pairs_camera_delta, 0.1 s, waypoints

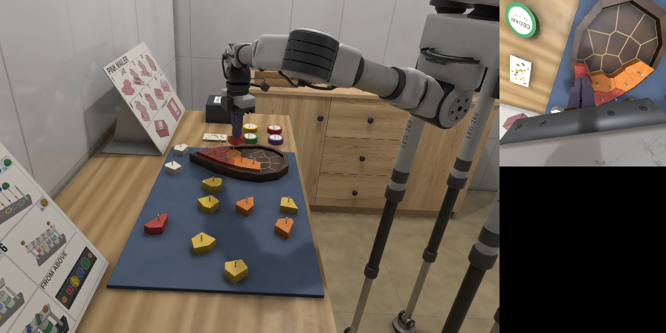R -39 -104 1119, -4 88 47, 59 40 -70, 1. Base. Camera 531, 5 -88 -47

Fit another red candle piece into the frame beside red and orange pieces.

position x=+0 y=+5 z=+2 rotation rx=+0.1 ry=+0.2 rz=+0.2 grip=-1 | base forward=+0 left=+0 turn_left=+0.0
